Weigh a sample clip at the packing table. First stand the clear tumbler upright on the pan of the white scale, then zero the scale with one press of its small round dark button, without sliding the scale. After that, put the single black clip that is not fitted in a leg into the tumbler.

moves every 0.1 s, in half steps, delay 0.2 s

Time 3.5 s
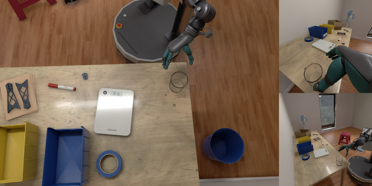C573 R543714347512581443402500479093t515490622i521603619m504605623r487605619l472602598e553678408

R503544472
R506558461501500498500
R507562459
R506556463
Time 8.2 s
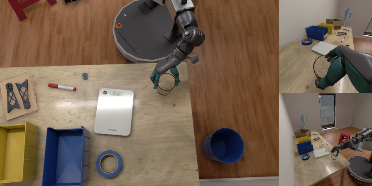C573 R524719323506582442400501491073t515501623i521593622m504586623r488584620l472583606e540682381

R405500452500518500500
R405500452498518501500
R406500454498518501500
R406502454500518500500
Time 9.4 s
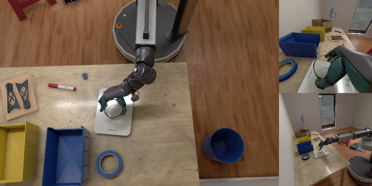C573 R471725297489581443402500518073t515501623i521593622m504586623r487584620l472583606e505687348

hold
hold
hold
R498500501
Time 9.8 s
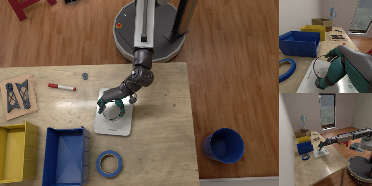C573 R470727297489581443402500518073t514501623i521593622m504586623r487584620l472583606e505689348

R498504501
R498508501
R498506501
R499506502
R499506502
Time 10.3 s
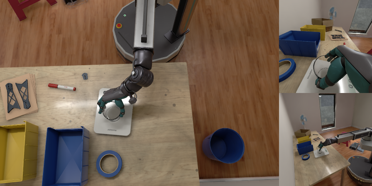C573 R470729297489581443402500518073t514501623i521593622m504586623r487584620l472583606e505690348

R498506501
R498498501
hold
hold
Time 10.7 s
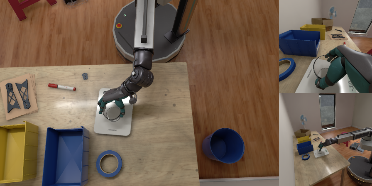C573 R470730297489581443402500518073t515501623i521593622m504586623r487584620l472583606e505691348

hold
hold
hold
R498500501t500515499i500493501m500494499r500499500
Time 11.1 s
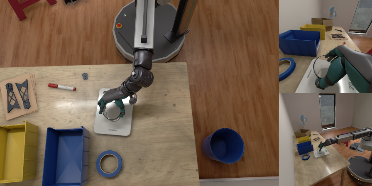C573 R470730297489581443402500518073t515501623i521593622m504586623r487584620l472583606e505691348

Rt500503500i500498500m500499500
Rt500499500i500501500m500501500r500501500
Rl500501500
R498498501t499499500i500501500m500501500r500501500l500502500
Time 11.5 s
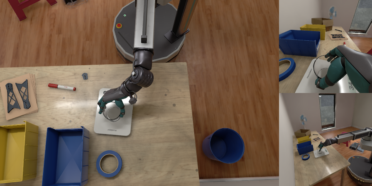C573 R470730297489581443402500518074t515501623i521594622m503587623r487585620l472583606e505691348

R498496501t499499500r500502500
R498492507t500496500i500502500m500504500r500504500l500504499
R500488515t500494499i500506498m500509500r500510500l500509497
R502478529t500491499i500509497m500513500r500512500l500511496
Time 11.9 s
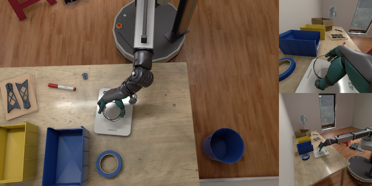C573 R470729297489581443402500518078t515499623i521596621m503588623r487586620l472584606e505691348

R504470545i500507498m501513500r500513500l500513494
R500468565504496505500i500503499l499510495
R489478580507490510500t501499500
R471506581510484514500m500502500r500503500
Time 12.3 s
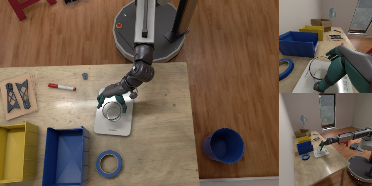C573 R471725302489581443402500518093t514491622i522603619m503601623r487598620l472595602e505687354

R458534572511480516500r500503500
R452556559511480516500
R457562547509484516500t500501500
R469556532507490510500
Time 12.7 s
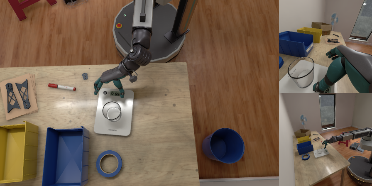C573 R466726318487584447401490508093t515489622i522604619m504605623r487605620l471602598e502689371

R485540515
R493520504
R496506501500500500500
hold
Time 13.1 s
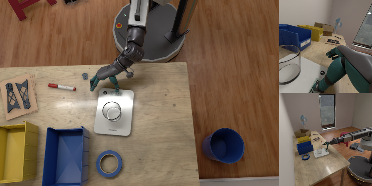C573 R460737326485585450402482499093t515490622i522604619m504605623r487606620l471602598e498699379

hold
Rr500502499
Rt517510503i500506497m500503499
R498500501t545535498i502517491m500514496r500506497l499502499
Rt559565482i504530480m500525491r498517491l496506496
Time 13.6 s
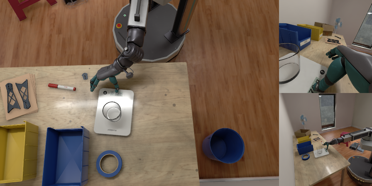C573 R460738326485585450402482499093t516490622i522604619m504605623r487606619l471602598e497700379

Rt541585461i505528478m500533483r497525483l493512490
Rt503582454m500526483r496525481l491513488
Rt482555467m500516488r497519482l493513487
Rt479528483i500503496m500509491r498507493l496504495
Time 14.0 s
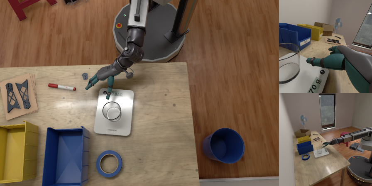C573 R460738326485585450402482499068t577547608i525631602m504629615r486622611l468608595e497700379

Rt489506499i497492509m500499500l499502497
Rt494488509i491464525m499465519r500481515l500494506
Rt489472513i491433528m500417514r503436521l503468518
Rt478460508i495425516m502403488r507408499l513431509
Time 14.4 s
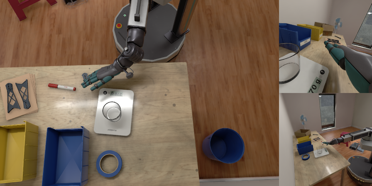C573 R460738326485585450402482499025t559602575i526637595m504646601r483638597l461618584e497700379

Rt469457496i499444502m503426468r508415472l517424486
Rt475469494l513445471
Rt484481494r504485477l507477474
Rm500497494r500495492l506495488
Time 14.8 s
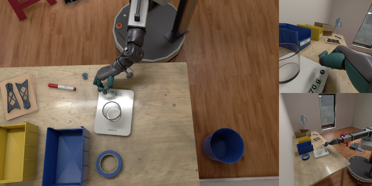C573 R460738326485585450402482499000t532559585i517556621m506542597r490541597l472544591e497700379

Rt497498497r500497493l502499495
R498504501t499499498i500498499m500499498
R496510501
R496512501
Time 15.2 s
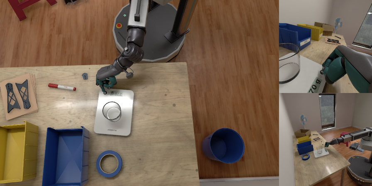C573 R460738326485585450402482499000t522546581i517551620m506537588r491532582l480532572e497700379

R496512501i500499500r500500499
R496512501i500498499
R496512501498500499500i500498500
R496512501i500501500
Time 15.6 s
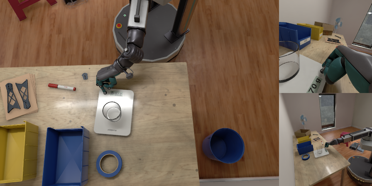C573 R460740326485585450402482498000t522545580i518550619m506537588r491531579l480532571e497702379

R496510501
R498510499
R498510501
R498510501
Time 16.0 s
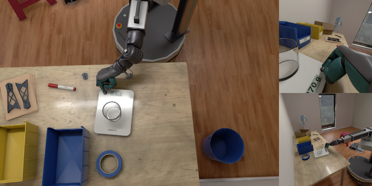C573 R459743326485585449402482499000t522545580i518550619m506537588r491531578l480532571e497704380

R498510501
R498510501
R498508501
R498508501
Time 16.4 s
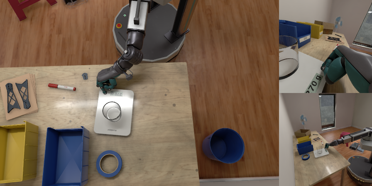C573 R459745326485584449402482499000t522545580i518550619m506537588r491531578l480532571e497706380

R498510501
R498512501i500499500
R498500499
hold
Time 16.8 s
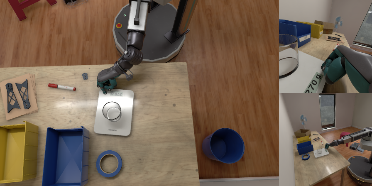C573 R459746326485584448402482499000t522545580i518550619m506537588r491531578l480532571e497707380

hold
hold
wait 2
R498486501
R498472501
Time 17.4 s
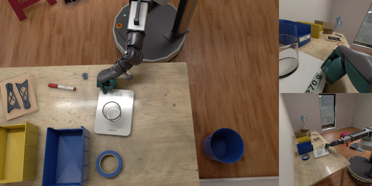C573 R459745326485584449402482499000t522545580i518550619m506537588r491531578l480532571e497707379

R498464501
R498464501
R498476501
hold
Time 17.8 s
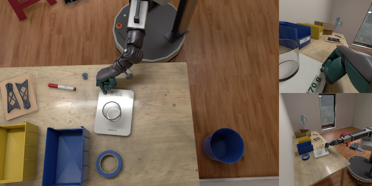C573 R459741326485585449402482499000t522545580i518550619m506537588r491531578l480532571e497703380

hold
hold
Rt499500502i499503501
Rt498497514i498516503
Rt496479535i497535503
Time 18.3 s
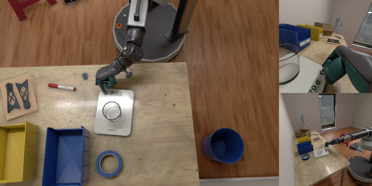C573 R459738326485585449402482499000t522545580i518550619m506537588r491531578l480532571e497700380

Rt494458539i498546499l501500500
Rt495448528i500539496
Rt498464511
Rt499480501l501500500
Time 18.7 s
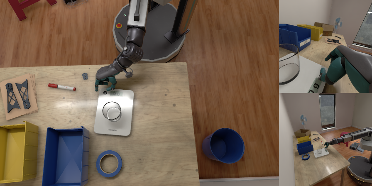C573 R459738326485585449402482499028t517520618i515589622m506536587r491531578l481532571e497700380

hold
hold
R486500508504498499500t500502499i500497501
R474500518508496500500t500507500i500494502
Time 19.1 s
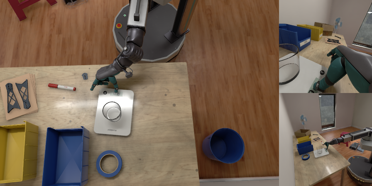C573 R459738326485585449402482499064t515491622i516603618m506536587r491531578l481532571e497700380

R462500527516492499500t500510500i499491503
R453500532525488499500t500511500i500492502
R451500533531486498500t500510496i499492501
R453500532531486500500t500511489i500491495
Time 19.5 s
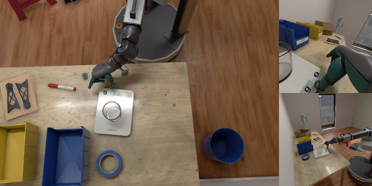C573 R454738330488589456402483493053t515498622i515597621m506536587r491531578l481532571e493699382

R454500530531486500500t500510487i500490490
R454504530531488500500t501509488i501490485
R454510530533488499500i502490488
R454514530531486500500t501506496i501496493
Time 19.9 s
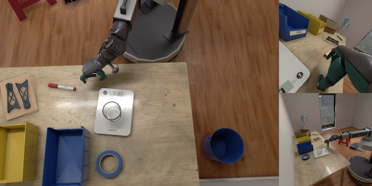C573 R445739337492597475403487479033t515512611i515584615m506536587r491531578l481532571e482694383

R453524532527488499500i500496497
R455534531520492498500t500504500i500499500m500500499r500500499
R465536524512496499500t500501500i500498500m500500499r501500500
R479530514i500499500m501500500r501500500
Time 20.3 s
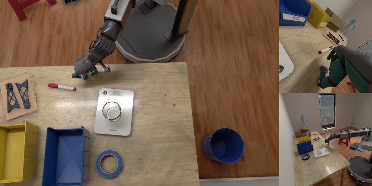C573 R436743345494600495405493469023t517519606i516577605m506536587r491531578l481532571e473694383

R491518507t500500499m500500501r499500500
R497508503r499500500
hold
hold
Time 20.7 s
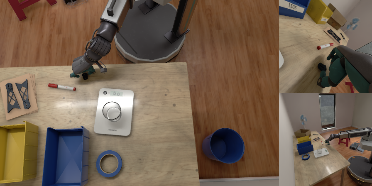C573 R432748347494600499406494468021t517520606i516576606m506536587r491531578l481532571e469698384

hold
R498502501
R498508501
R499510502
R499512502
R497512503
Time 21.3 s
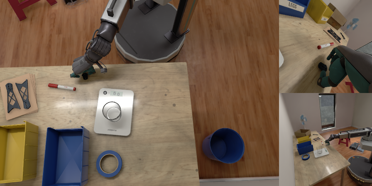C573 R432750348494600498406494468021t516520605i516576606m506536587r491531578l481532571e469699384

R496512501
R498510501
R498508501
R498506501
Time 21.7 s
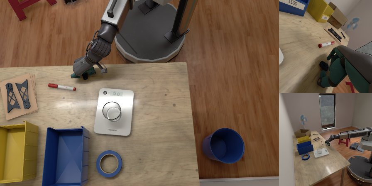C573 R432752348494600498406494468021t516520605i516576606m506536587r491531578l481532571e468701384

R498506501
R498500501
hold
hold
hold
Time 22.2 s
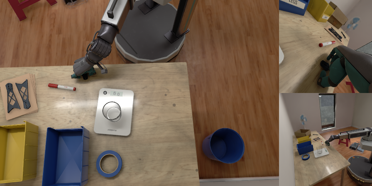C573 R432753348494600498406494468021t517520605i516576606m506536587r491531578l481532571e468702384

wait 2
Ri500499500
Rt501503499i501496500
Rt501504499i501495500
Rt501504499i501495500
Rt500504499i500495499
Rt500503500i500495500
Rt500503500i500495500
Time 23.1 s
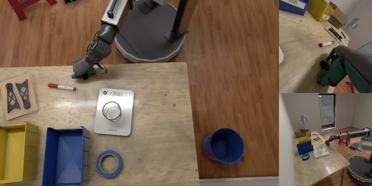C573 R432753348494600498406494468015t517524604i517571606m506536587r491531578l481532571e468702384

Rt500503500i500495500
Rt500503500i501495499
Rt500499499i500499499
Rt500501499i501497498m500499498r500499498l501500498
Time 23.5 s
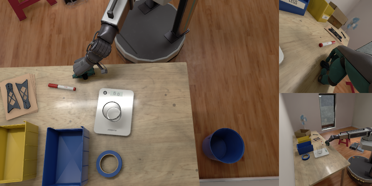C573 R432753348494600498406494468009t517527604i518567606m506536587r491531578l481532571e468702384

R498502501t500502498m500498496r501499496l502499496
Rt500504499i500496499m500498496
R498504501i500496499m500498496r500499496l502499496
Rm501498496r500499496l501499496
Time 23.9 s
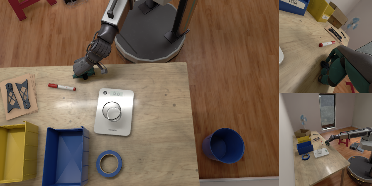C573 R432753348494600498406494468007t517528603i518564604m506535585r491531577l482532569e468702384

R498502501m501498496r500499496
Ri501495498m500499496r500499496l501500497
Rm500499496r500499496
hold
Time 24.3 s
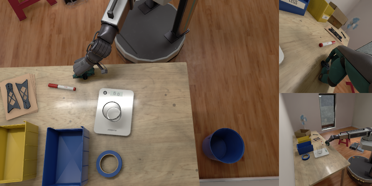C573 R432753348494600498406494468004t517530603i518564605m507533581r492530572l483530564e469702384

Rm500500497r500500497l500501498
R498502501
R498500501
Rm500501498r500500497
R498498501
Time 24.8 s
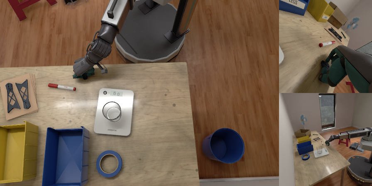C573 R432753348494600498406494468004t517530603i518564605m507532575r492529568l483531560e469702384

R498492501
R500486500
R501478498
R503470495498500501500
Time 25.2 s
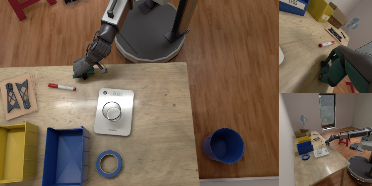C573 R432752348494600498406494468004t518530603i518564605m507533574r492529567l483531559e469701384

R507458490
R514446482500500500500
R523432471
R529420463501500498500
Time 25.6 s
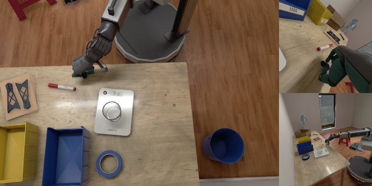C573 R434743345494600498406494468004t518530603i518564605m507533574r492529567l483531559e470694382

R536416452
R542418444501498496500
R549434436
R555452428501500496500
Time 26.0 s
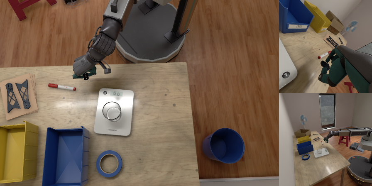C573 R440728337495600498406495468004t518530603i518564605m507533574r492529567l483531559e474683376

R561472422
R565488419501500496500
R566500417
R566504417
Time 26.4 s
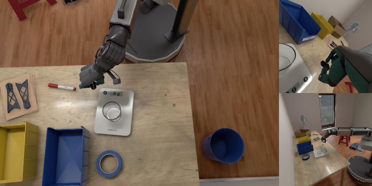C573 R455719320498600499405498467004t518530603i518564605m507533574r492529567l483531559e485672357

R559508423499500498500
R552514433
R538520450
R525522470
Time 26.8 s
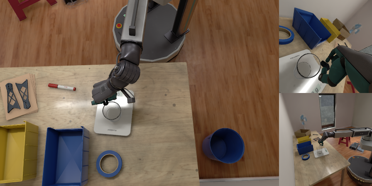C573 R466721305499600500405499468004t518530603i518564605m507533574r492529567l483531559e494673344

R511520487
R501514496
R498508499
hold
